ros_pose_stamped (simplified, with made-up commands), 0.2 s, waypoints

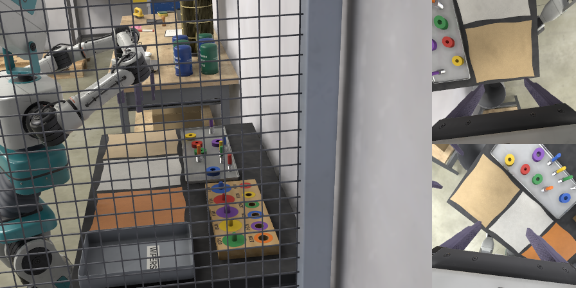R 443 36 1076, 0 0 -100, 5 -100 0, 128. L 581 239 1017, 0 0 -100, -87 49 0, 113. Base. Camera -425 -1772 1756, 52 76 -40, 81 -58 -5
right_pose: {position: {x: 0.4428, y: 0.0357, z: 1.0765}, orientation: {x: -1.000, y: -0.023, z: 0.000, w: 0.000}}
right_gripper: {position: 0.1280}
left_pose: {position: {x: 0.5808, y: 0.2387, z: 1.0169}, orientation: {x: 0.504, y: -0.864, z: 0.001, w: 0.002}}
left_gripper: {position: 0.1133}
base: {forward: 0.0000, left: 0.0000, turn_left: 0.000}

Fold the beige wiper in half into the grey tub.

right_pose: {position: {x: 0.4490, y: 0.0408, z: 1.0608}, orientation: {x: -1.000, y: -0.027, z: 0.000, w: 0.000}}
right_gripper: {position: 0.1168}
left_pose: {position: {x: 0.5810, y: 0.2383, z: 1.0048}, orientation: {x: 0.505, y: -0.863, z: 0.002, w: 0.002}}
left_gripper: {position: 0.1084}
base: {forward: -0.0007, left: 0.0001, turn_left: 0.000}
